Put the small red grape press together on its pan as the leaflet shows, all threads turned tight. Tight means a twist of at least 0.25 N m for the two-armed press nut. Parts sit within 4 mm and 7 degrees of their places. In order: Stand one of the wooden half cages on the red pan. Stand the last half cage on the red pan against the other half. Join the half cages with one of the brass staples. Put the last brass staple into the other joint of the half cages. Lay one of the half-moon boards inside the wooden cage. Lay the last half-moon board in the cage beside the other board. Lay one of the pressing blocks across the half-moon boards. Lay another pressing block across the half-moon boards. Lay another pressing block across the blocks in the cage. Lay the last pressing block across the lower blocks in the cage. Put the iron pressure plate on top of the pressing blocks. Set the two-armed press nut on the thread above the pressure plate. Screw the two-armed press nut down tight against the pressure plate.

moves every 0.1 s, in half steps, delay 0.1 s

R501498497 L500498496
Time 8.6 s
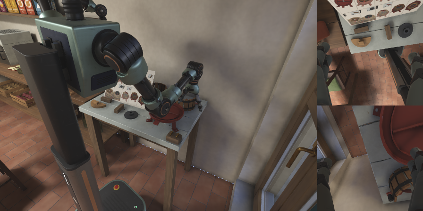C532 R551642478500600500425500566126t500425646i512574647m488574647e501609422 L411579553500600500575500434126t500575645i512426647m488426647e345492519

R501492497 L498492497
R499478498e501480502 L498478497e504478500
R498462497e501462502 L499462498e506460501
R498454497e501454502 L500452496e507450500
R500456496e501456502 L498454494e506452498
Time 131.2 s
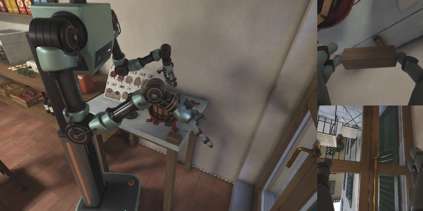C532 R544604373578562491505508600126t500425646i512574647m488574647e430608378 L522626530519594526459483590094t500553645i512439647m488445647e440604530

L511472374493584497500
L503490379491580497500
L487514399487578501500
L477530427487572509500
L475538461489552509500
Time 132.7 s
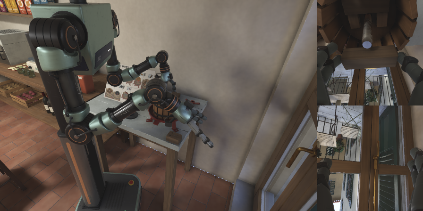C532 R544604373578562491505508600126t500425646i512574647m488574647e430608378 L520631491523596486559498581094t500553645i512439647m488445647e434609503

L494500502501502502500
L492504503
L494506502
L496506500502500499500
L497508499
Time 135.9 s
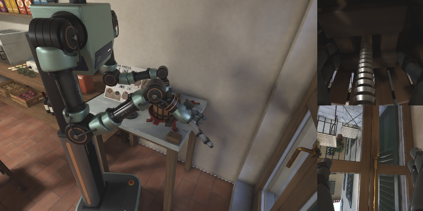C532 R544604373578562491505508600126t500425646i512574647m488574647e430608378 L520655491522597487560498580094t500553645i512439647m488445647e429609503

Lt500503501
Lt500504500m500494500
Lt500504500m500492500
Lt500501499m500490499
L498500501500500500500t500499499m500497499
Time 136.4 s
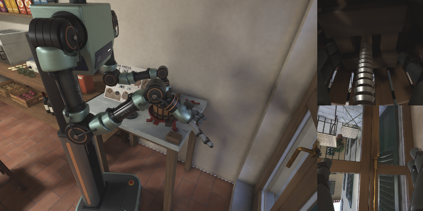C532 R544604373578562491505508600126t500425646i512574647m488574647e430608378 L520655491522597487560498580100t500556645i512438647m488440647e429609503

Lt500498499m500502500
Lt500497499m500504500
hold
Lt500499500
Lt500501501
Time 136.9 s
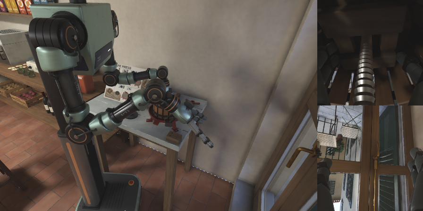C532 R544604373578562491505508600126t500425646i512574647m488574647e430608378 L520655491522597487560497580096t500552644i512438647m488441647e428609503

Lt500503501
Lt500505501
Lt500505501
hold
L497498502t500501500
L495494503t500498499
L493488504t500496497
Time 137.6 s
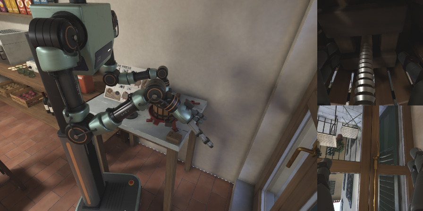C532 R544604373578562491505508600126t500425646i512574647m488574647e430608378 L520655492522597487560497580100t500557646i512438647m488441647e428609503

L492480505t500496498
L492472505
L495468503t500501500
L497466499t500503501
L499468498t500503501
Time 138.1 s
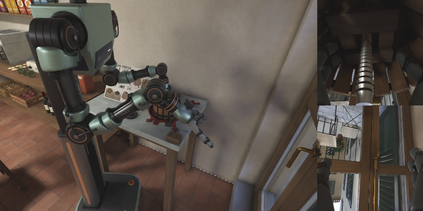C532 R544604373578562491505508600126t500425646i512574647m488574647e430608378 L519649492522597487560497580096t500553644i512438647m488441647e428609504

L500468500t500503501
L498464501
L498462501
L499464503
L503460508
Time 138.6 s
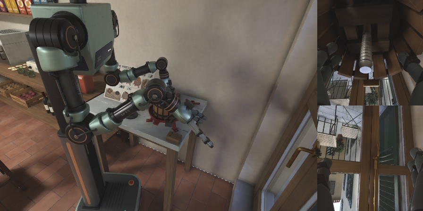C532 R544604373578562491505508600126t500425646i512574647m488574647e430608378 L519641492522597487560498580100t500557645i512438647m488441647e430609504

L508450516501502502500
L516444528502502503500
L524440544503502505500
L531450566503502505500
L537472588502502503500
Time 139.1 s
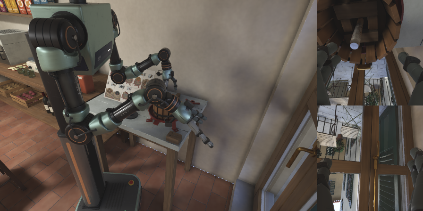C532 R544604373578562491505508600126t500425646i512574647m488574647e430608378 L522628498520597488561497579100t500557645i512438647m488441647e441608513

L539500605501500502500
L539526613498496501500
L536546615497494499500
L533556610498494497500
L527564609498494497500
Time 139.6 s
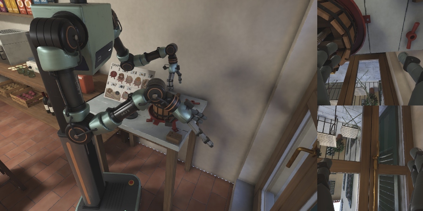C532 R544604373578562491505508600126t500425646i512574647m488574647e430608378 L533631528518598488559499581100t500557645i512438647m488441647e447594549

L523570606498494497500
L518574605500494496500
L513576601500496496500
L509580599500496496500
L505584597501498494500
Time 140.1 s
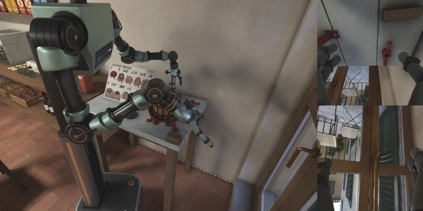C532 R544604373578562491505508600126t500425646i512574647m488574647e430608378 L538649554520597487556499583100t500557645i512438647m488441647e447589555

L500578585502498496500
L499564565502498496500
L498550542
L500530514
L498514501
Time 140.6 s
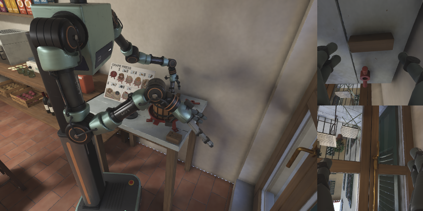C532 R544604373578562491505508600126t500425646i512574647m488574647e430608378 L539669575524596487554498584100t500557645i512438647m488441647e455588553

L498504497
hold
hold
hold
hold
hold
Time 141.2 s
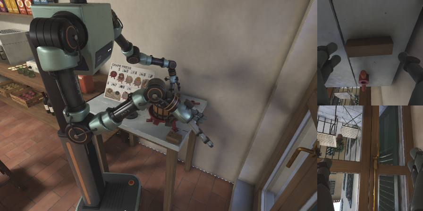C532 R544604373578562491505508600126t500425646i512574647m488574647e430608378 L539670575524596488554497584100t500557645i512438647m488441647e456588552

L498496497
hold
L496496498
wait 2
L499504498t500506500m500497500
L499514498
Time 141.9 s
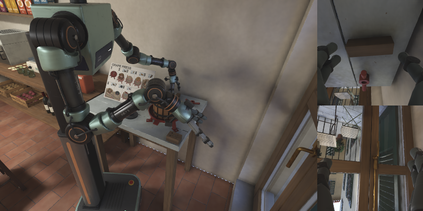C532 R544604373578562491505508600126t500425646i512574647m488574647e430608378 L539670574524596488554497584100t500557645i512438647m488441647e455588553

L500524496
L498530497
L499528498
L497522499
hold
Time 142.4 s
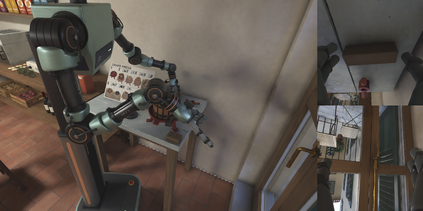C532 R544604373578562491505508600126t500425646i512574647m488574647e430608378 L539677574524596488554498584107t500563645i512438647m488439647e460588549

L497502499
hold
hold
Lt500493500m500508500
Lm500511501
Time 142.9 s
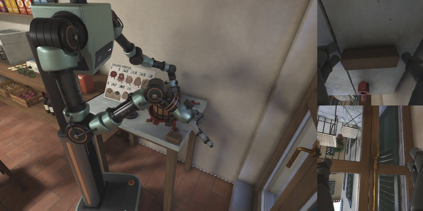C532 R544604373578562491505508600126t500425646i512574647m488574647e430608378 L539679574524596488554497584107t500562645i512438647m488439647e461588549

L498496497m500511501
Lm500510500
Lt500495500m500511500
Lt500491500m500512500
Lt500490500m500514500
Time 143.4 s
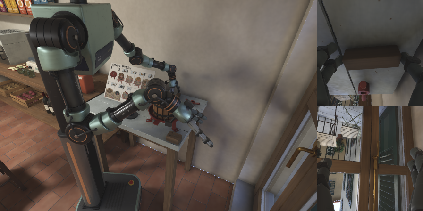C532 R544604373578562491505508600126t500425646i512574647m488574647e430608378 L539679574524596488554497584097t500557645i512438647m488449647e461588549

Lt500488500m500516500
Lt500486501m500517500
Lt500484501
hold
hold
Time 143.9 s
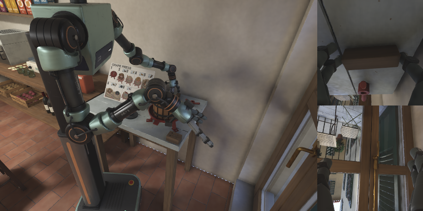C532 R544604373578562491505508600126t500425646i512574647m488574647e430608378 L539679574524596488554497584095t500555645i512438647m488448647e461588549

L497494499
L497488499
L499474498
L498462494500498500500
L505448478501490502500
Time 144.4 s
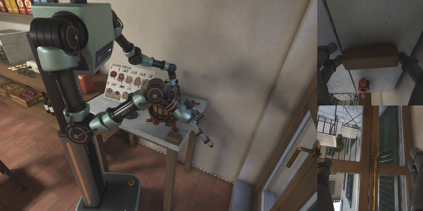C532 R544604373578562491505508600126t500425646i512574647m488574647e430608378 L540675574524596488554497584094t500555645i512438647m488447647e459588550

L512438456500478504500
L523422435502468506500
L531408418502462506500
L534398409503458508500
L536396408503456508500
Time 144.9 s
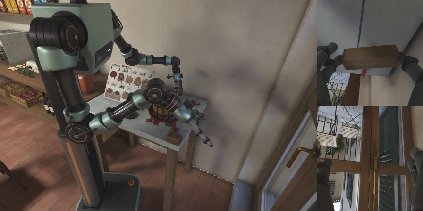C532 R544604373578562491505508600126t500425646i512574647m488574647e430608378 L546654557521598496528498596094t500555645i512438647m488447647e455591548

L536394408501454509500
L536396408499454510500
L531404416498458508500
L528414425500464507500
L521432444499472506500
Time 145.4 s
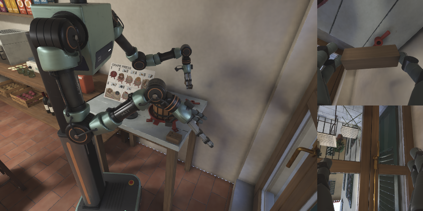C532 R544604373578562491505508600126t500425646i512574647m488574647e430608378 L555630537514599503492498600094t500555645i512438647m488447647e467593535

L512460466499484503500
L504480483498492501500
hold
hold
hold
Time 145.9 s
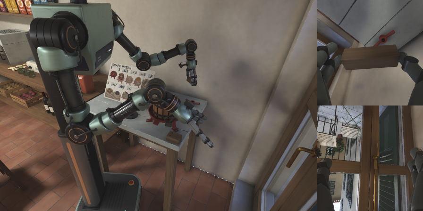C532 R544604373578562491505508600126t500425646i512574647m488574647e430608378 L558623530511599504481499598094t500554645i512438647m488447647e475591527

hold
L497498499
hold
L497498502
hold
hold
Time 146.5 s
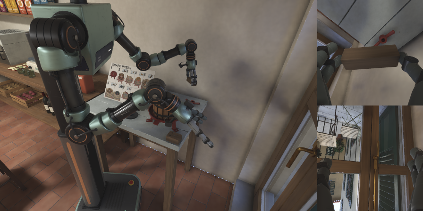C532 R544604373578562491505508600126t500425646i512574647m488574647e430608378 L557623531512599504481499598094t500554645i512438647m488447647e475591528

L497498499
hold
B497498500
B487495500
B474490500
L488492496502500499500 B461485500
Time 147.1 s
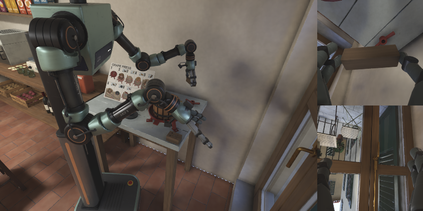C532 R542605372577563491505508600126t500425646i512574647m488574647e428608377 L556624530511599503481499598094t500554645i512438647m488447647e473591527

B451481500
B444479500
B442478499
B443479499
B450481500
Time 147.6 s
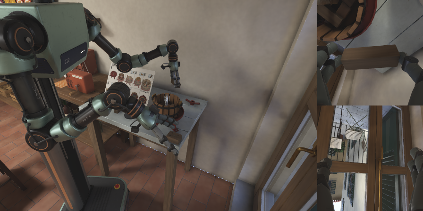C532 R511604363578562491505508600126t500425646i512574647m488574647e401608369 L525623520512599504481498598094t500554645i512438647m488447647e447591519

B458484500
B471489500
B484494500
hold
hold
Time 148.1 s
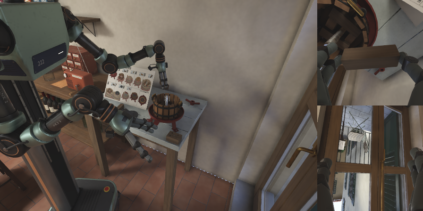C532 R495604357578562491505507600126t500425646i512574647m488574647e382608363 L508622515512599504481498598094t500554645i512438647m488447647e428591512

hold
hold
hold
hold
hold
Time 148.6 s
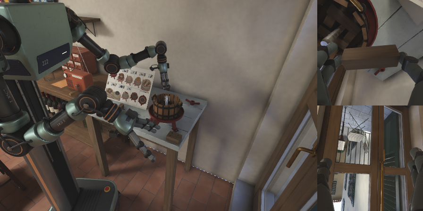C532 R496604358578562491505508600126t500425646i512574647m488574647e382608363 L510623515511599504481498598094t500554645i512438647m488447647e428591512

hold
hold
L503500491500490500500
R497498499 L504500476502474499500
L514502455505454492500
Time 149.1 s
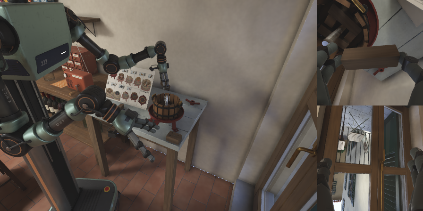C532 R497604358578562491505508600126t500425646i512574647m488574647e382608363 L510624514511599505476498597094t500554645i512438647m488447647e428591511

L526508438507438486500
L528518429510432482500
L524524437511434484500
L513526454510448489500
L504524469506464494500
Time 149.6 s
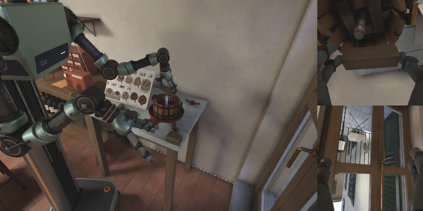C532 R496604357578562491505508600126t500425646i512574647m488574647e382608363 L517628499516597520428497570094t500554645i512438647m488447647e430593493

L497518488503480498500
L497508499
hold
hold
L497498499
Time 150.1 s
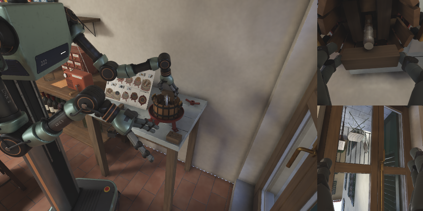C532 R496604358578562491505508600126t500425646i512574647m488574647e382608363 L517632497515596524420497560094t500554645i512438647m488447647e431593487

hold
hold
L494500499501500497500
L493504497503502498500
L495508496503502498500
L496512498
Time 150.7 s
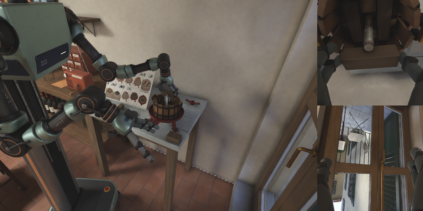C532 R496604358578562491505508600126t500425646i512574647m488574647e382608363 L517632496516596525420497561094t500554645i512438647m488447647e430593486

L497518499502500499500
L497522499503500498500
L497528499507500496500
L496536498508500495500
L496540498
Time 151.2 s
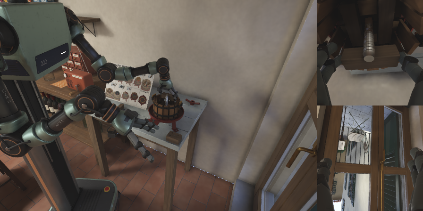C532 R496604358578562491505508600126t500425646i512574647m488574647e382608363 L517638496517594528421497561094t500554645i512438647m488447647e428595484

L497538499
L498526504497500502500
L498516504493500504500
L499508503492500503500
L498506501494500502500
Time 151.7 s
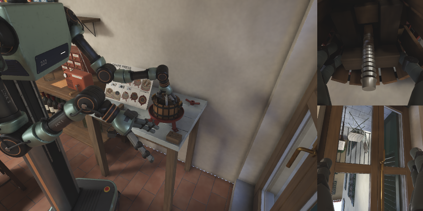C532 R496604357578562491505508600126t500425646i512574647m488574647e382608363 L517647496517594528421496561094t500554645i512438647m488447647e427595485

hold
L497498499
hold
hold
Lt500504500m500496500
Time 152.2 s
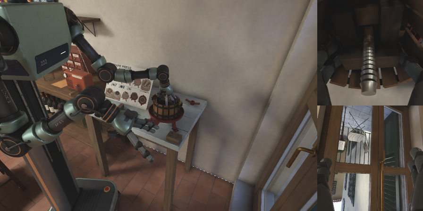C532 R496604357578562491505508600126t500425646i512574647m488574647e382608363 L517648496516595526421497561094t500554645i512438647m488447647e428595486

Lt500507500m500493500
Lt500508499m500491499
Lm500495499
Lt500499500m500500499
Lm500503500
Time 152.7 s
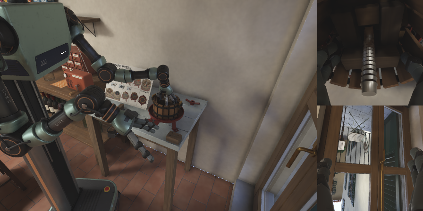C532 R496604357578562491505508600126t500425646i512574647m488574647e382608363 L517648496516595526421497561106t500562645i512438647m488440647e428595486

Lt500497501
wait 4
L498498501
hold
hold
hold
L497492499
L496486498
L496476498
L494466499
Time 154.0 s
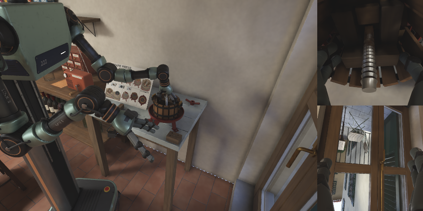C532 R496604357578562491505508600126t500425646i512574647m488574647e382608363 L517646496516595526421497561101t500559646i512438647m488442647e428595486

L497456499
L497452499
L497442499
L493432500499500503500
L471426502494500509500
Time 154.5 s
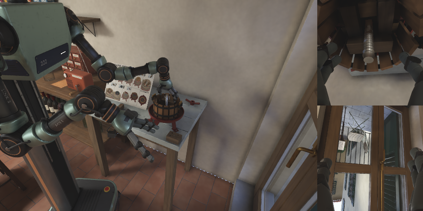C532 R496604357578562491505508600126t500425646i512574647m488574647e382608363 L517636496517595526421497561101t500559646i512438647m488442647e428594485

L443430508485502514500
L413470520478520514500
L392508532474540512500
L378540540479552511500
L377552541485558514500
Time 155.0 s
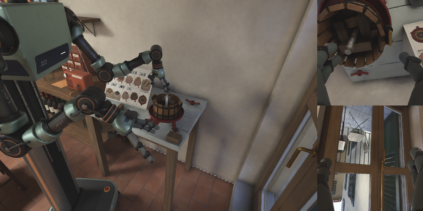C532 R496605357578562491505507600126t500425646i512574647m488574647e382608363 L500625498510599510430500572101t500559646i512438647m488442647e421599496

L380556542493554519500
L380556542495550522500
L382554543495546522500
L383554544496546524500
L384554546498544523500
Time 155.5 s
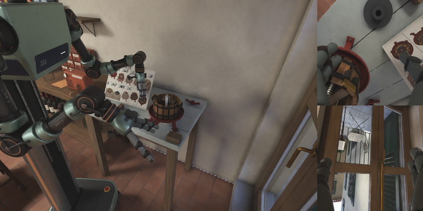C532 R496604358578562491505508600126t500425646i512574647m488574647e382608363 L468639509496600500471499596101t500559646i512438647m488442647e394602521

L387558547499544520500
L389566545500542519500
L397574540502540518500
L418582531503532515500
L443584522502522511500
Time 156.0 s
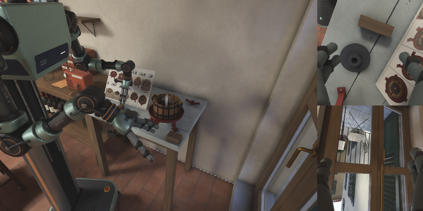C532 R496604358578562491505508600126t500425646i512574647m488574647e382608363 L436659521478597505514498599101t500559646i512438647m488442647e371595532

L472562508500510504500
L489538502
L497514499
hold
L497498499
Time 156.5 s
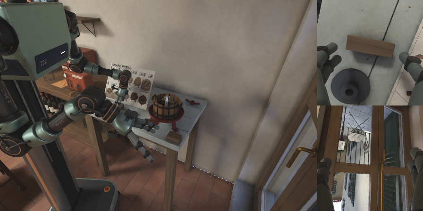C532 R496604358578562491505508600126t500425646i512574647m488574647e382608363 L431671523475596507521498598101t500559646i512438647m488442647e369597528

hold
Lt500504500m500496500
L500506500
L498514501502500499500
L498524501
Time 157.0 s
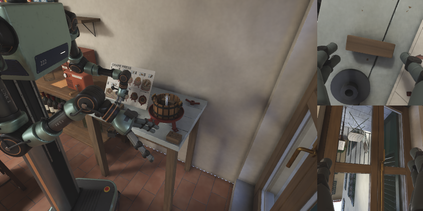C532 R496604358578562491505508600126t500425646i512574647m488574647e382608363 L431671524475596507521498598105t500562646i512438647m488440647e369598528

L498528501
L500526500
L499520498
L497510499
hold
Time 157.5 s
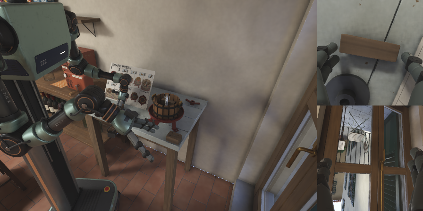C532 R496604358578562491505508600126t500425646i512574647m488574647e382608363 L431678524475597508521497598107t500563646i512438647m488439647e370600524

hold
Lt500493500i500507500
Li500511501
Li500511501
Li500510500
Lt500496499i500510500
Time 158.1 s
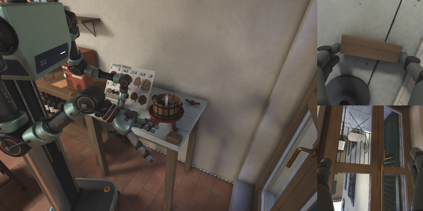C532 R496604358578562491505508600126t500425646i512574647m488574647e382608363 L431678524475597508521497598097t500557646i512446647m488439647e369600524

Lt500495499i500511500
Lt500494500i500513500
Lt500490500i500514500
Lt500487501i500516500
Lt500485501i500517500
hold
